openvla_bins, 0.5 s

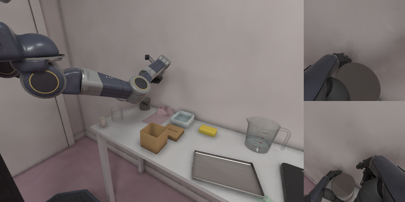R -21 -118 1006, -52 71 48, 31 -37 88, 72, tips 15 -12 123, 16 105 124, 6 43 74, -10 40 66, -21 39 60. L -57 4 1134, 78 45 44, 30 36 -88, 96, tips 15 24 117, 21 -117 117, 4 -118 119, -12 -118 115, -28 -114 95. Camera 499, 0 -92 -38

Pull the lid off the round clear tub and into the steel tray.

128 128 128 128 128 128 190 128 128 128 128 128 128 128 128 128 128 128 128 128 128 128 128 142 134 128 128 128 255 128 128 128 128 128 128 128 128 128 128 128 128 128 128 128
